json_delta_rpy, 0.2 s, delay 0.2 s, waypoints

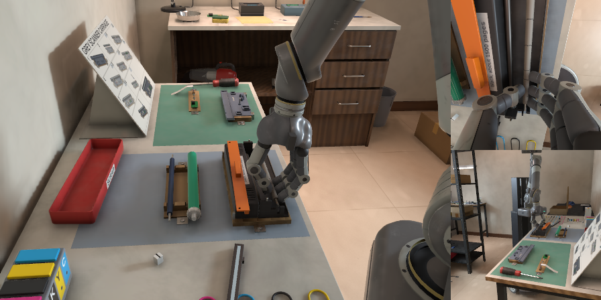R 376 -229 49, 6 10 -99, -88 -46 -10, 4, tips 0 -14 175, 30 13 177, 0 13 177, -30 14 177. Camera 219 456 547, 32 -80 -51, -92 -38 2

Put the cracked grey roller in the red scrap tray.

{"arm": {"position": {"x": -0.2, "y": 1.1, "z": 11.8}, "rotation": {"roll": 3.2, "pitch": 1.8, "yaw": 0.1}, "grip": 0.00, "thumb": {"thumb_x": 0.0, "thumb_y": 29.4, "thumb_z": -16.8}, "index": {"index_x": 0.0, "index_y": -16.7, "index_z": -7.0}, "middle": {"middle_x": 0.0, "middle_y": -15.4, "middle_z": -6.6}, "ring": {"ring_x": 0.0, "ring_y": -15.5, "ring_z": -6.7}}}
